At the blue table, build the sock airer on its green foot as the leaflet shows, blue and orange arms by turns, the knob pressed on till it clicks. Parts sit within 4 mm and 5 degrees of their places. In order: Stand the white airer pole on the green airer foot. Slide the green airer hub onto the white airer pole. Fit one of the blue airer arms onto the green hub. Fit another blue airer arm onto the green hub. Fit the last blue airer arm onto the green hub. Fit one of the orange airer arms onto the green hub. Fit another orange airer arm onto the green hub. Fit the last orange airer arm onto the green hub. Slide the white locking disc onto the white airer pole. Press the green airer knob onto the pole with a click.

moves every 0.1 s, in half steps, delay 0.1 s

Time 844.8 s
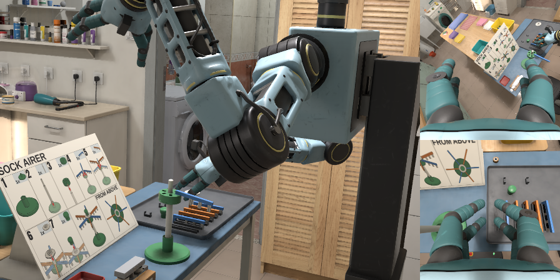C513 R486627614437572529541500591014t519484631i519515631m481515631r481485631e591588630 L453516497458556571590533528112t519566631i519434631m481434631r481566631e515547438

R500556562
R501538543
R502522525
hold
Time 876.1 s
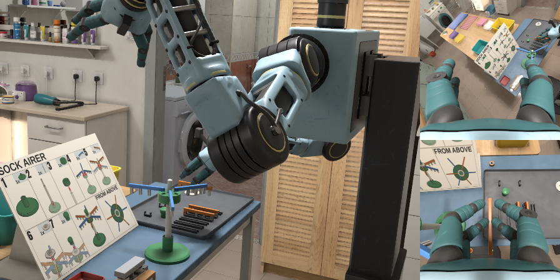C513 R489610608438573529542500591014t519485631i519515631m481509630r481491630e587588630 L453516497458557571590533528112t519566631i519434631m481434631r481566631e515547438

R502392366e412522403
R504420352e417514391
R503452341e444510367
R504486346e480504358
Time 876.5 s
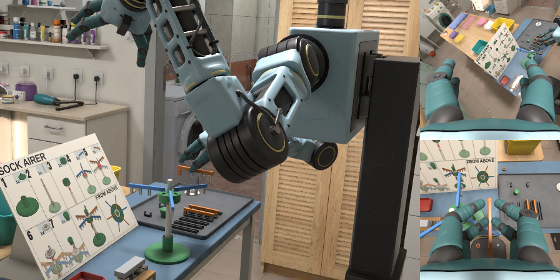C513 R489596586438573529542500591014t519485631i519515631m481509630r481491630e575591614 L453516497458557571590533528112t519566631i519434631m481434631r481566631e515547438

R504508368e500500375
R505520410e510498420
R504524454499500502500
R503518484
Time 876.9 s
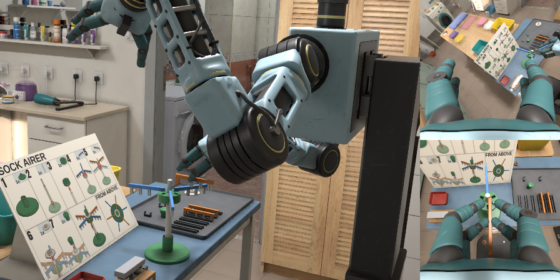C513 R489598569439573529542499591014t519485631i519515631m481509630r481491630e576591598 L453516497458556571590533528112t519566631i519434631m481434631r481566631e515547438

hold
hold
hold
hold
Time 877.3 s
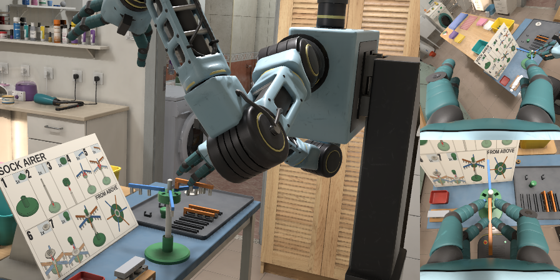C513 R489600569438573529542500591014t519485631i519515631m481509630r481491630e576591598 L453516497458557571590533528112t519566631i519434631m481434631r481566631e515547438

hold
hold
hold
R502504504500496500500
R503508505500494500500
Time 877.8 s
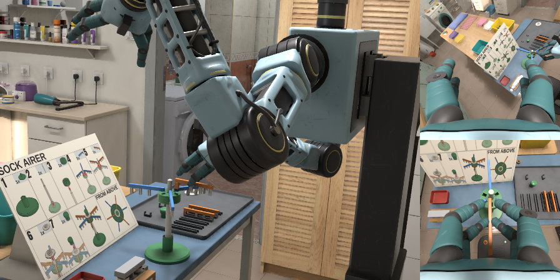C513 R489600569438573529542500591014t519485631i519515631m481509630r481491630e576591598 L453516497458556571590533528112t519566631i519434631m481434631r481566631e515547438

R504512508500492500500
R504516508500492500500
R502520507
R502522504
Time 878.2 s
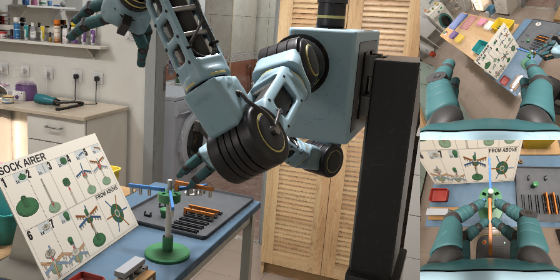C513 R489602570437573526538500592014t519485631i519515631m481509630r481491630e578592601 L453516497458556571590533528112t519566631i519434631m481434631r481566631e515547438

R503524503
R503524503
R503522503
R502516501
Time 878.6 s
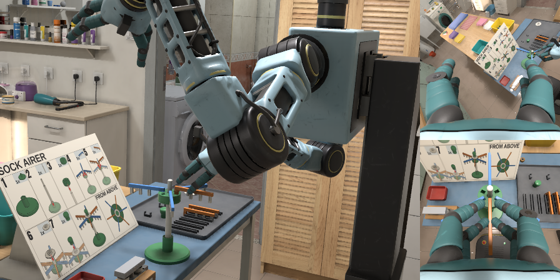C513 R489606570437573526538500593014t519485631i519515631m481509630r481491630e579592602 L453516497458556571590533528112t519566631i519434631m481434631r481566631e515547438

R502510501
hold
hold
hold
